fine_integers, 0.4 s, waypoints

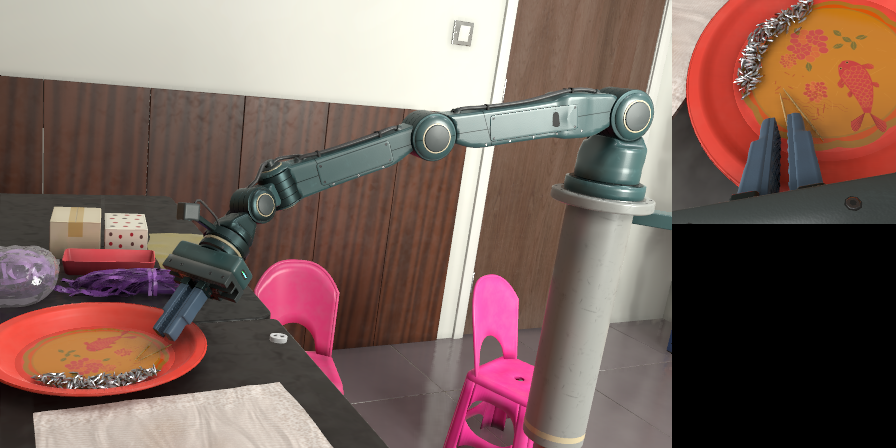R 582 -516 33, 75 -12 -65, -17 -99 0, 8. Camera 1288 -59 398, -92 -31 -24, -35 93 11
58240,-51590,3289,27859,-2330,12762,800

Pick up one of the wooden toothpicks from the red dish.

57999,-51840,2413,27506,-2053,13649,900
